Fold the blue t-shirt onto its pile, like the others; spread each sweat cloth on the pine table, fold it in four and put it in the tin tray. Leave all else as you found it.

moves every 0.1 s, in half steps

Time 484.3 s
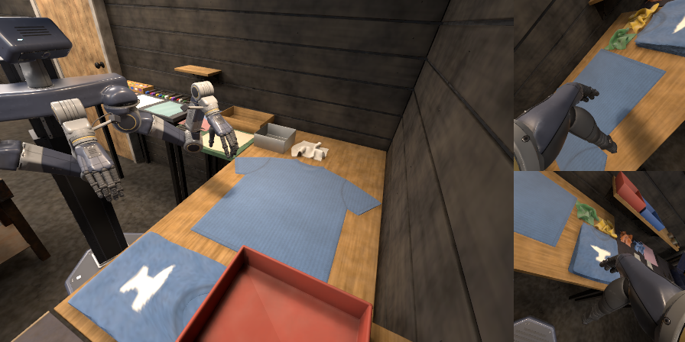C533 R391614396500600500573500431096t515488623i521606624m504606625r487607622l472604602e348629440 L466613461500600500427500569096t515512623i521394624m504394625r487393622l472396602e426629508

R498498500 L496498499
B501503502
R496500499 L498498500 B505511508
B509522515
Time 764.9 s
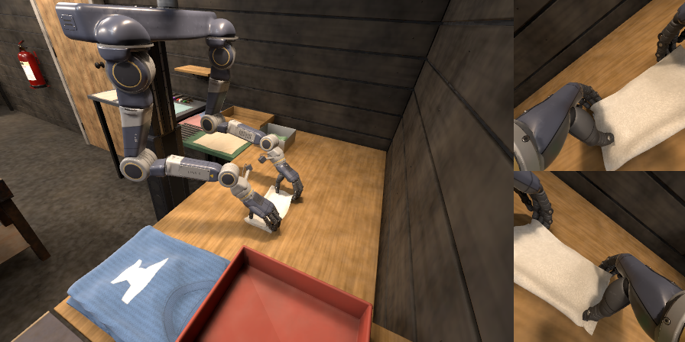C533 R514660411510599509593494465090t515491624i521596625m504596625r487597622l472595607e405607416 L539660451500599486416508554070t515498624i521413625m504413625r487412621l472410609e451606513

R504500499t499496499i500505500m500505500r500505500l500506497 L502502498500500500500t498504499i500496500m500496500r500496500l500497499
R502500498500500500500 L502500498
R502500498
R502500498500500500500t498500500 L502502500500500500500t498500500
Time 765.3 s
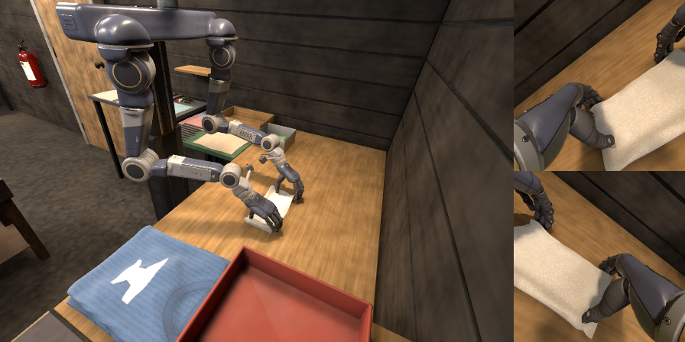C533 R515660411510599509593494465096t515489623i521600625m504600625r487600622l473598605e407607417 L540660451500599486416507554076t515501624i521410625m504410625r487409621l472408608e452607513

R502500498t498502501l499502499 Lt498499501
Rt498503501 Lt498498501
Rt499504501 Lt498497501
Rt499505501 Lt498496500
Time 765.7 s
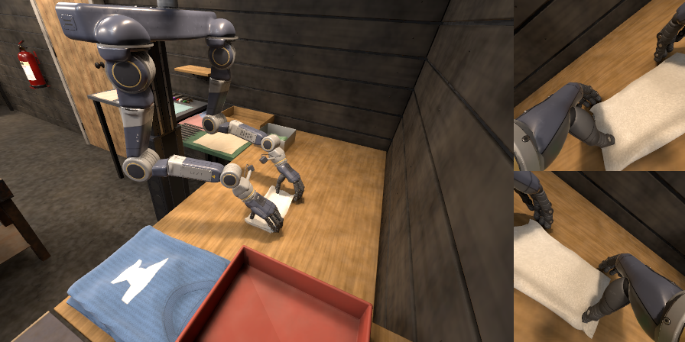C533 R515660410509599510593495465095t515490624i521600625m504600625r487600622l472598605e407607417 L540660451499599486416507554076t515500624i521409625m504410625r487409621l472408608e453607513

Lt498496500
Rt498504501 Lt498495500
Rt498504501 L500500500t498496500l500499500
R500490502498498500500 L500492500
R500478502498496502500t499504501 L500480502t498498500i500498500m500498500r500498500l500498499
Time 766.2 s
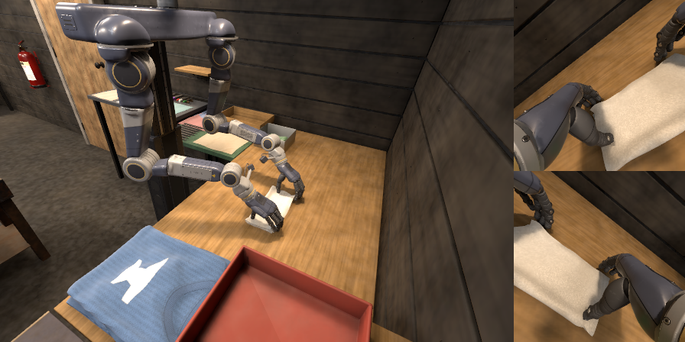C533 R515658410509599509594495466091t514494625i521600625m504600625r487600622l472599605e408607417 L540659451499599486416507554072t514497624i521409625m504409625r487409621l472407608e453607513

R500468502497492504500 L499468504
R498460500497488504500t501501500i500498500m500498500r500499500l500501500 L501458506t501500500i499500500m500499500r500499500l501500500
R498464502496482501500t501501500m500499500r500494500l500497501 L504460511502508500500t502501500i500501500m500501500l500499500
R498478502496476499500t501498499i500499500r500498500l500499500 L507466516504516501500t502500500r501502500
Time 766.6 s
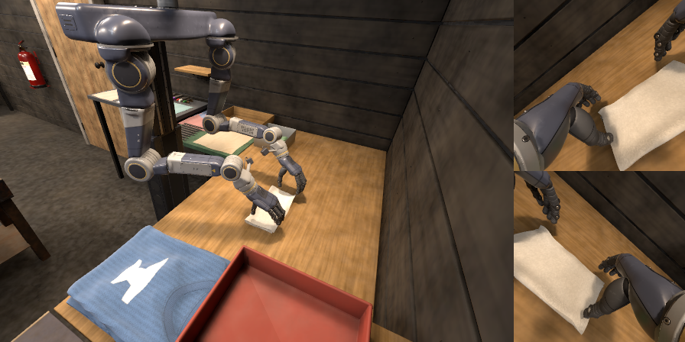C533 R515652410506600507597496474088t514496625i521598626m504599625r487598622l472598606e409607417 L541651452499599487417507556073t514497624i521409625m504408625r487408622l473408608e453607513

R498486500498472498500t501500500i500499500m500499500r500499500 L512472523506520501500i500501500m500502500
R496488499498470498500t500507501i500496501m500497500r500499500l500500501 L517476530506522501500t500499500i500501500r500502500l500501500
R494490499498470498500t500504500i500497500m500496500 L520480534506522501500t500496500i500502500
R492492498498470498500t500504500i500498500m500499500r500496500l500497502 L523480541506522501500t500499500i500501500m500501500l500502501
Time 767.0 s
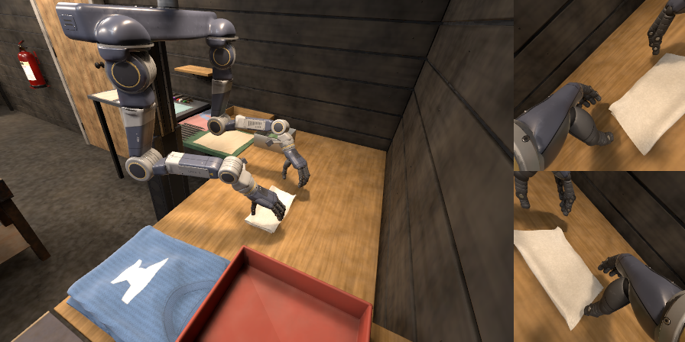C533 R515649410506600507600494496081t515500625i521595626m504597625r487596622l472597606e409607418 L544646459497600491427503569070t515495624i521410625m504410625r487410621l473409608e459607513

R492494498496470497500t500496499i500502499m500499500r501500500l500498501 L522482545506522503500t500497500i500502500m500501500r500502500
R492494500496470497500t500499500i500501500m500499500r500496500l500497501 L523486547506522503500t500499500i500501500r500501500l500502501
R490496500498470498500t500505500i500497500m500497500r500497500l500498501 L525488548506522501500t500497500i500502500m500501500r500503500
R492496498498470498500t500504500i500495500m500495500r500496500l500498501 L525488548508522502500t500499500i500501500r500501500
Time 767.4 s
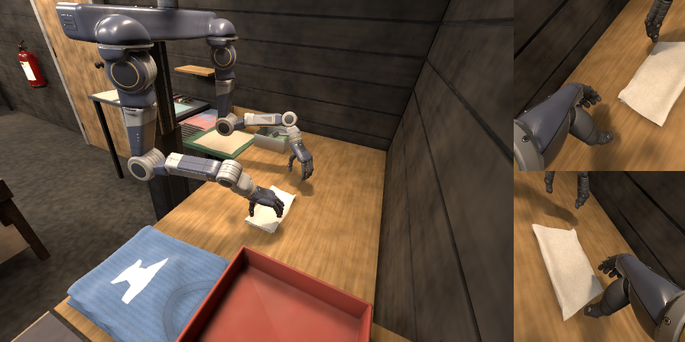C533 R513648410506600507597492522078t515502625i521594626m504594625r487592622l472594608e411607419 L551643470494600497442499581066t515493624i521412625m504411625r487412621l473410609e467608514

R492496498498470498500m500495500l500498501 L523488547508520502500t500498500i500501500r500503500l500502500
R492498498498470498500t500502500i500496500m500495500r500497500l500497501 L521488547506520501500t500492500i500504500m500503500r500503500l500502500
R492500498498470498500t500503500i500496500m500496500r500497500 L520490545504520501500t500499500m500504500
R494500499498470498500i500495500m500496500r500496500l500497501 L520490543504520499500t500495500m500502500r500502500l500501500
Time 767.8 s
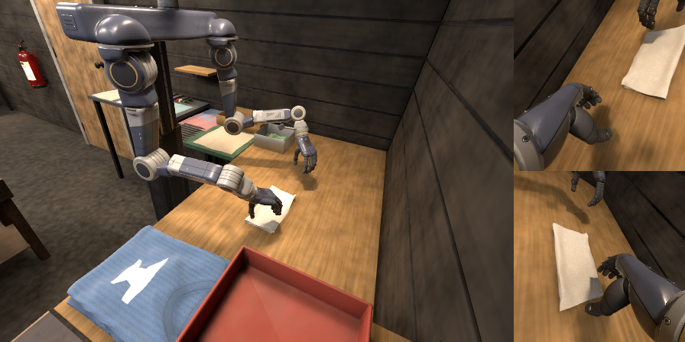C533 R512648409507600507589491544069t515505625i521588625m504588625r487588622l472590609e415608420 L556641481494600503455495589059t515489624i521416625m504414625r487415621l473413609e476607516

R494500499500470498500t500503500 L520490543502518498500t500502500m500503500e535492521
R494500499500470498500t500503500i500496500m500496500r500497500l500496500 L518490542502516498500t500501500i500502500m500502500r500502500l500502500
R494502499500470498500t500503500r500497500 L518492544502516498500m500503500r500501500
R494502499500470498500t500503500i500496500m500496500r500496500l500497500 L520492543502518498500t500499500r500502500
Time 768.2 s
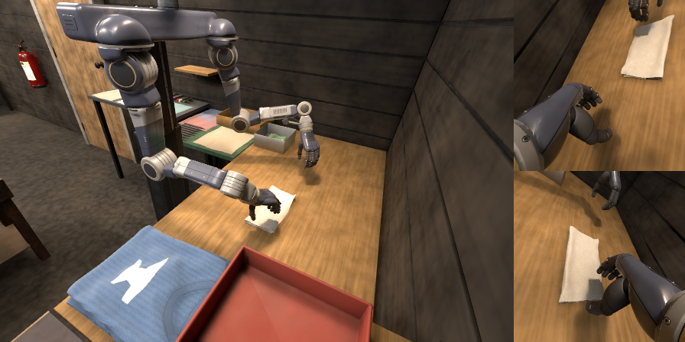C533 R511648409507599508576489564061t515508625i521584625m504584625r488585622l472586609e421607420 L560639490495600505468494594057t515489624i521417625m504417625r487417621l473415609e483605519

R494504499500470498500t500503500 L520490543502518498500t500496500i500501500r500501500l500501500
R494504499500470498500t500503500i500497500m500497500r500497500l500497500 L520492543502518498500t500499500m500501500
R494504499500470498500t500503500i500498500 L520492543502516498500t500497500i500502500m500501500r500501500l500501500
R496506499500472498500t500503500i500497500m500497500r500497500l500497500 L518494542502516498500t499500500m500502500l500501500
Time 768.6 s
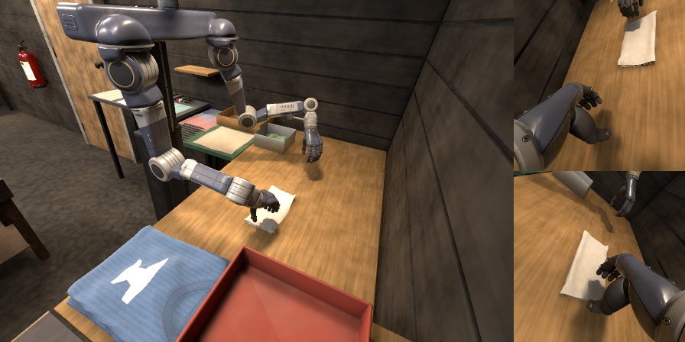C533 R510649409506599510561488578055t515511625i521581625m504581625r488581622l472583609e428607419 L565637499497600507479493598054t515487624i521418625m504418625r487418622l473416609e491602523

R496506499500474498500t500504500 L515494538502516498500t499500500r500501500
R494506499500478498500t500504500i500497500 L514496533502512498500t500501500r500501500l500501500
R496504499500484498500t500500499i500499500e522496502 L510496524502510498500
R496502499500488500500t500503500i500498500m500499500 L507496518500508498500
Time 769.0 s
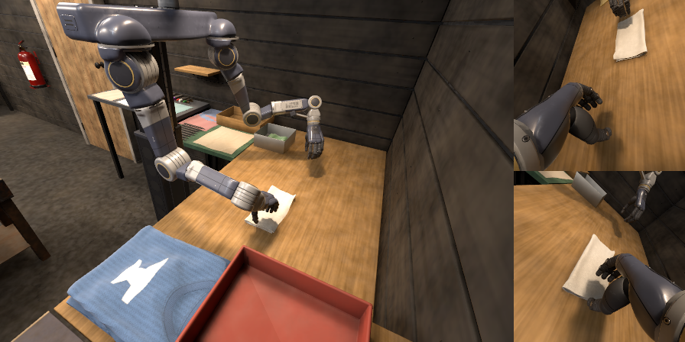C533 R510650409506599512546487588049t515514624i521578625m505579625r488579622l472581609e433606418 L569637507499600509490491599053t515487624i521419625m504419625r487419622l473417609e496599527

R498514502t500501500i500501500 L502498511
R496532499500498500500i500501500
R496530499i500501500
hold
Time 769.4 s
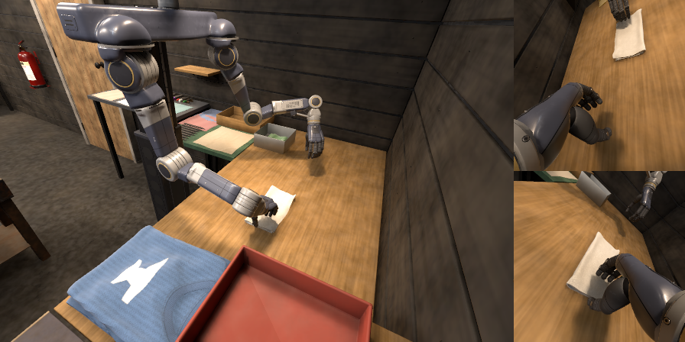C533 R509656409505599512544487589048t515516625i521579625m505578625r488579622l472581609e434606418 L569637508500600508491492599053t515487624i521419625m504419625r487419622l473417609e497598527

hold
hold
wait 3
L496498497
hold
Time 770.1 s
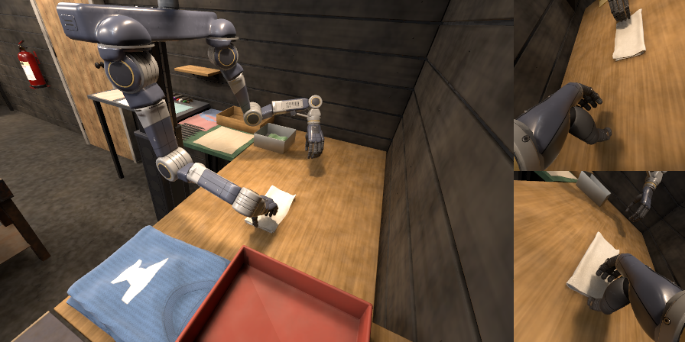C533 R510656409506599511545487589048t515516625i521579625m505578625r488579622l472581609e434606418 L569637507499600508491492599053t515487624i521419625m504419625r487419622l473417609e497599527

L496498499
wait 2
R500512500
R500524500
R500522500
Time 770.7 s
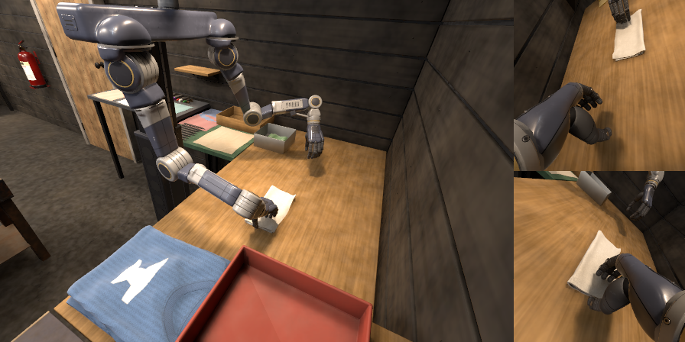C533 R510658409505599512545487589048t515516625i521579625m505578625r488579622l472581609e434606418 L569637507499600508491492599053t515487624i521419625m504419625r487419622l473417609e496599527

R498514500
R498508500
R498506500t500501500r500496500l500497500
R498504502t500506500i500497500m500499500r500494500l500494500
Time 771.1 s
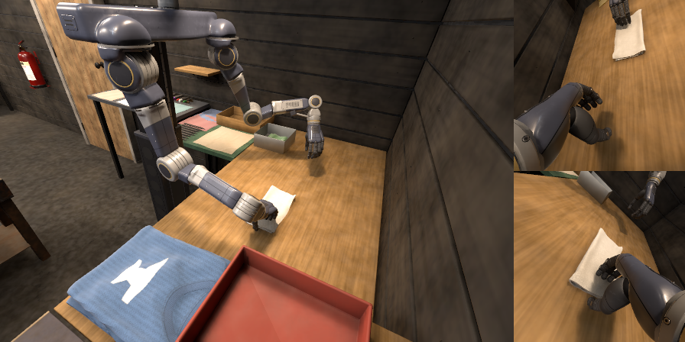C533 R510661409506599511545487589048t515516625i521579625m505578625r488579622l472580609e435606418 L569637507499600508491492599053t515487624i521419625m504419625r487419622l473417609e496599527

Rt500511498i500494499m500497499
R499504504t501518497i500491499m500495499r500497500
R499504504502500498500t501515497i500492499m500495499r500497500l500497500
R499500504t501515497i500491499m500494500r500496500l500496500
